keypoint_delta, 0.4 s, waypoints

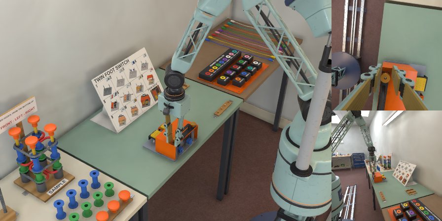R 48 1314 1576, 0 100 0, -81 0 58, 32. Base. Camera 1443, 1 59 81, 100 -1 0

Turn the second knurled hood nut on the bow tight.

R518500515499500499499500499 B500500500
